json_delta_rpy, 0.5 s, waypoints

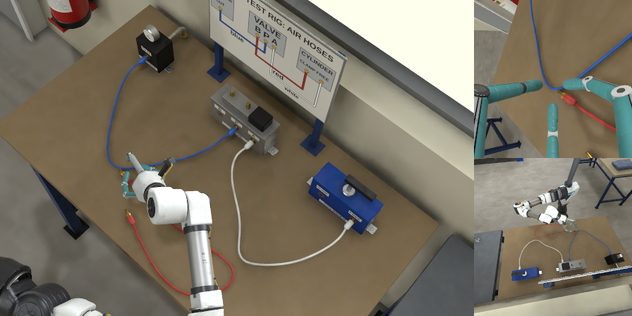R 548 -175 95, 41 65 -64, -32 -55 -77, 34, tips 0 -23 199, 20 12 200, -20 12 199. Base. Camera 17 -714 1556, 42 18 -89, 46 -89 3

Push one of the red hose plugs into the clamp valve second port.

{"arm": {"position": {"x": -29.6, "y": -18.8, "z": -38.8}, "rotation": {"roll": -0.6, "pitch": 1.0, "yaw": 8.0}, "grip": 0.20, "index": {"index_x": 0.1, "index_y": 0.4, "index_z": -0.2}, "middle": {"middle_x": 0.0, "middle_y": 0.3, "middle_z": 0.1}}, "base": {"forward": 0.1, "left": -0.1, "turn_left": 0.0}}
